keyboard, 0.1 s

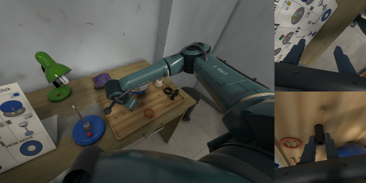R -34 455 348, 25 90 35, -81 -1 59, 20. L -465 201 111, -1 100 1, 80 1 -60, 64. Base. Head -22 45. Camera 502, 0 71 71, 100 0 0

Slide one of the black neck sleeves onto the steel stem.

R> a1 r14 x19
